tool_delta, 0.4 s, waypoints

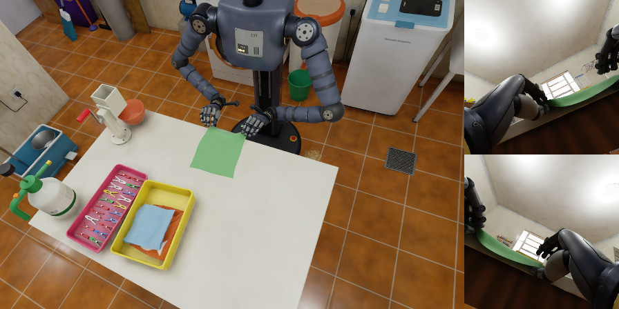R -217 988 792, -13 19 -97, -7 -98 -18, 27, tips 15 17 124, 21 59 125, 4 59 126, -12 56 122, -28 63 109. L -63 989 732, -60 18 -78, 7 98 17, 5, tips 15 -36 125, 21 -56 126, 4 -56 125, -13 -52 121, -27 -58 109. Base. Camera 1879, -10 84 53, 99 12 0

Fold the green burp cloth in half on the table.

R499496500500500500492t500500500i500492500m500491500r500492500l500490500 L501503500500500500495t500490500i500509499m500508500r500505500l500508500 B500500500
